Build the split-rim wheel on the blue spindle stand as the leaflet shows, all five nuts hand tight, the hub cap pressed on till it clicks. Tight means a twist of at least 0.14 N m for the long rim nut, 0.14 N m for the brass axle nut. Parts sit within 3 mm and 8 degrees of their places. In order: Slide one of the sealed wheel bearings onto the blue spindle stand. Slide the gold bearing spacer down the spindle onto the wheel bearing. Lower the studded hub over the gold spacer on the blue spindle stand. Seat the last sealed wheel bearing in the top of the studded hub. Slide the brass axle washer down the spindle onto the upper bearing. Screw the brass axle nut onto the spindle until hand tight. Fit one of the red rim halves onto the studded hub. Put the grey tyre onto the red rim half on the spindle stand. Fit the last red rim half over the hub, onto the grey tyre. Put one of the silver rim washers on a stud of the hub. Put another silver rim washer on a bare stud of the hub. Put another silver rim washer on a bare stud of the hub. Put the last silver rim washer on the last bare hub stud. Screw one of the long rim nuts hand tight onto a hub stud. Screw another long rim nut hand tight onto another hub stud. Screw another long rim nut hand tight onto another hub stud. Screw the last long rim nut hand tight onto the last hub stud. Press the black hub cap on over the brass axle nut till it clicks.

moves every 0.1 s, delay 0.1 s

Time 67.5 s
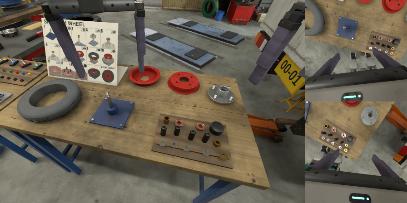C546 R580551314500600500599500516128e625496255 L480548318500600500599500516128e420497276

hold
R500497500 L500497500
R500491500e500491500 L500491500e500491500
R500483500e500482500 L500483500e500482500
R500477500e500478500 L500477500e501478500
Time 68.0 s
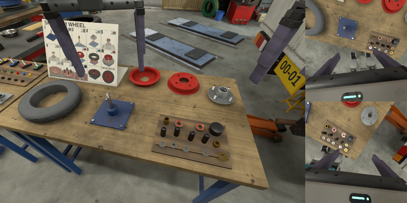C547 R580550314500600500599500516128e625497255 L480548318500600500599500516128e420498275

R500475500e499478500 L500475500e501478500
R500477500e499478500 L500477500e501479500
R500479500e500479500 L500479500e500480500
R500482500e501481500 L500482500e499480500
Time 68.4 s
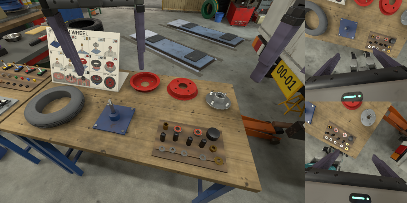C546 R580549314500600500599500516128e625496255 L480547318500600500599500516128e420498275

R500489500e502484501 L500489500e498483501
L500496500
R500500500
hold
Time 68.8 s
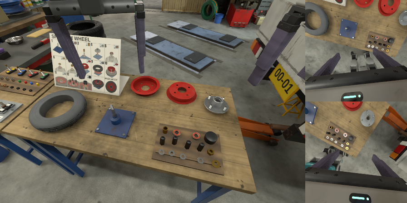C546 R580552314500600500599500516128e625496255 L480549318500600500599500516128e420497276

hold
hold
B500500502
B500500508
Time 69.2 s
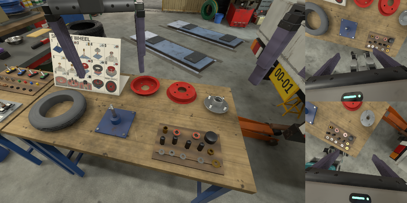C546 R580551314500600500599500516128e625496255 L480548318500600500599500516128e420497276

B500500518
B500500529
R499500500 L499500500 B500500539
R499500501 B500500548
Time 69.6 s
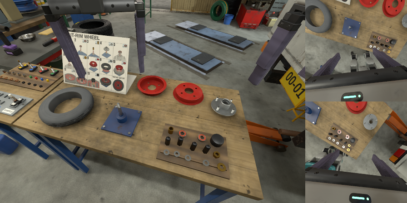C546 R580551314500600500599500516128e626496253 L480548318500600500599500516128e421497277

L499500500 B500500556
R499500500 B500500563
L499500500 B500500569
R499499500 B500500573
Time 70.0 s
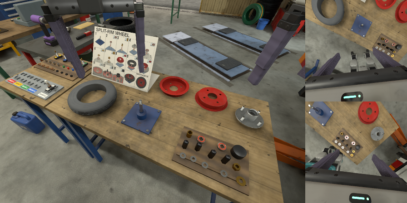C546 R580551314500600500599500516128e626496252 L480548318500600500599500516128e422497278

B500500576
B500500578
L499500499 B500500578
B500500576
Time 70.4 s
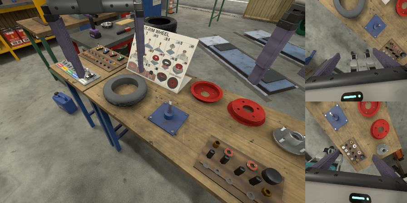C546 R580551314501600500599500516128e626495252 L480549318500600500599500516128e422497278

L500500500 B500500572
B500500568
B500500562
B500500555
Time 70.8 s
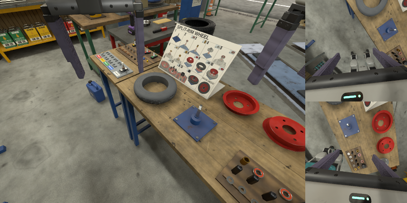C546 R580551314501600500599499516128e626495253 L480549318500600500599500516128e421498278

B500500546
L501499500 B500500537
B500500528
R501500499 L501500500 B500500517
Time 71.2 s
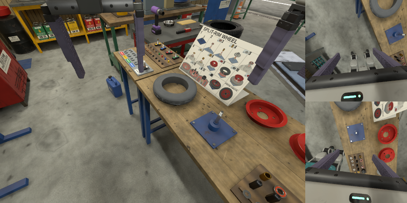C546 R580551314501600500599499516128e625495254 L480548318500600500599500516128e420498276

R502500499 L501500500 B501500507
B507500499
L501500500 B519500494
B533500491
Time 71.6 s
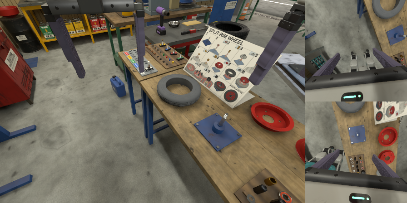C546 R580551314500600500599500516128e625496255 L480548318500600501599500516128e420498275

B544500489
B553499486
B558499484
B560499484
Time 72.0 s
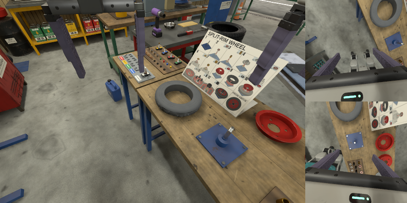C546 R580551314500600500599500516128e626496253 L480548318500600500599500516128e420497272

B559499485
B554499486
R500500499 B546499487
B536500490
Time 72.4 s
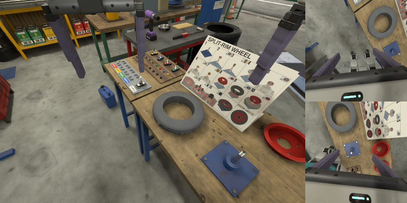C547 R580551314500600500599500516128e626496253 L480549318500600500599500516128e420497272

B524500494
B511500497
B501500496
B498500490
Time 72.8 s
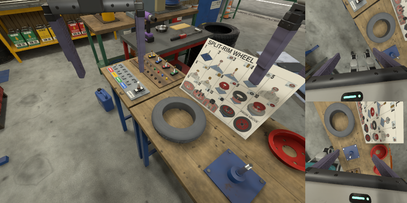C547 R580551314500600500599500516128e625496255 L480549318500600500599500516128e420497275

B499500481
B500500472
R501501501 L501501502 B500500464
B500500456
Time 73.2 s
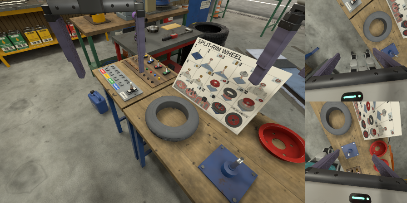C547 R580551314500600500599500516128e625496257 L480548318500600500599500516128e419497274

B500500449
B499500443
L501500500 B499500437
R501500499 B499500432
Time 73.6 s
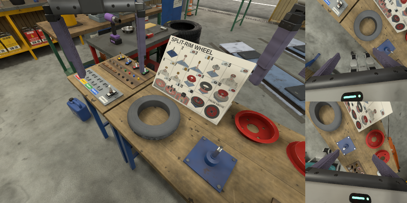C547 R580551314500600500599500516128e625496258 L480549318500600500599500516128e419497274

B499500428
B499500425
B499500422
B499500420
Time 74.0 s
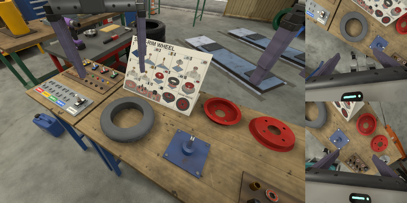C546 R581551314500600500599500516128e624496258 L480549318500600500599500516128e419497273

B498501420
B498501420
B499500421
B499500424
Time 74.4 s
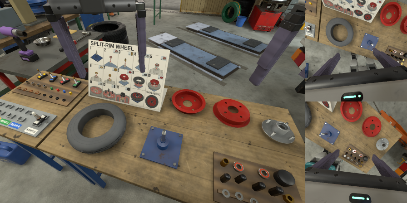C546 R581551314500600500599500516128e624496259 L480548318500600500599500516128e419498273

B499500427
B499500431
B499500436
B499500442
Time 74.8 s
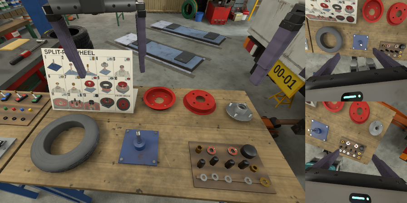C546 R581551314500600500599500516128e625496258 L480548318500600500599500516128e419497274

B499500448
L499500500 B499500455
B500500462
R499500500 B500500470
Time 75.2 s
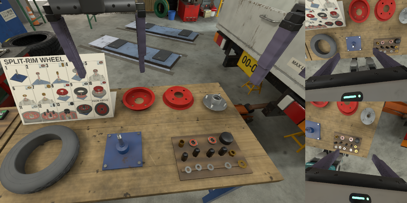C546 R581551314500600500599500516128e625496257 L480548318500600500599500516128e419497275

R499500501 B500500478
B500500487
R499499500 L499500499
hold
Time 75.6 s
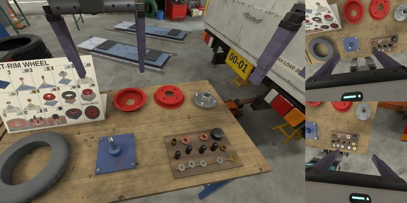C546 R580551314500600500599500516128e625496255 L480548318500600500599500516128e420498276

hold
hold
hold
hold
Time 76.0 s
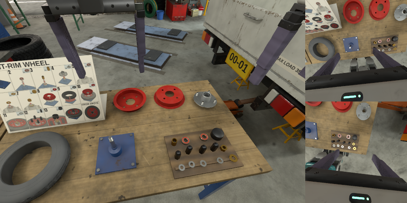C546 R580551314500600500599500516128e625496255 L480548318500600500599500516128e420498276

R502501500500501500500
R505502500500503501500
R509504500501504502500e505505494
R512505500501505502500e507507491
R514507499501507502500e509510491
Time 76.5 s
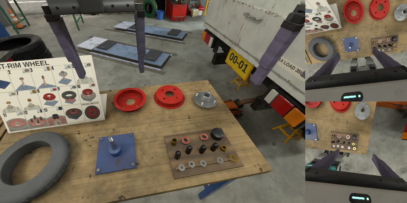C546 R582552314499600500599501512128e627497254 L480549318500600500599500516128e420498276

R516510499500508503500e510512490
R517512499500509504500e511515489
R517515499500509504500e512518489
R515519498499509505500e512521490
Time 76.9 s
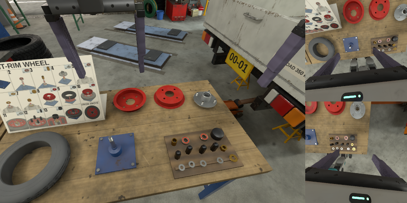C546 R589556313494600502600506500128e631503249 L480548318500600500599500516128e420498276

R513522497499509506500e512525491
R509525498499509506500e512528492
R504528499498508506500e510529496
R499530499497507506500
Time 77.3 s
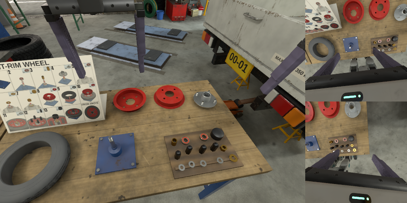C546 R595566313485599502598515486128e637515245 L480548318500600500599500516128e420498276

R492532500497505507500e506532503
R485532501497503507500e504534508
R478532502497502506500e502535513
R472531503497500506500e498533517
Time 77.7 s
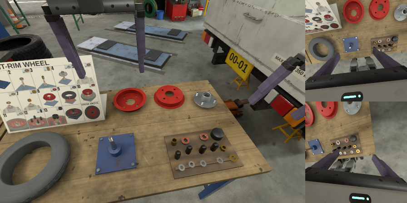C546 R592580313474597499594525478128e640529246 L480549318500600500599500516128e420498276

R467528504497498505500e495530521 Le500499500
R463526504497496504500e493525525
R458523504498494502500e489522530
R457520502499493501500e487518530
